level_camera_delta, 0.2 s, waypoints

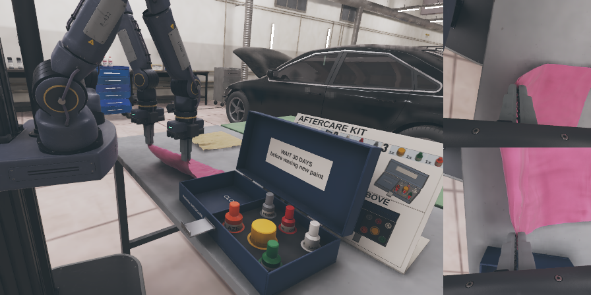R -102 300 788, 0 100 0, 70 0 72, 2. L -258 299 939, 0 100 0, 70 0 71, 2. Base. Camera 403, 1 32 95, 100 -4 0

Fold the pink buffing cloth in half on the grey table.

R527506528500500500498 L527506527500501500498 B500500500
